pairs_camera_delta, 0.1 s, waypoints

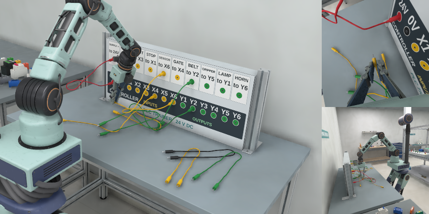R -213 -37 1760, -32 75 58, 66 -27 70, 11. Base. Camera 796, 6 -91 -41

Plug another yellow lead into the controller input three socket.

position x=+6 y=-13 z=-15 rotation rx=-1.2 ry=+12.5 rz=+5.6 grip=-11 | base forward=+0 left=+0 turn_left=+0.0
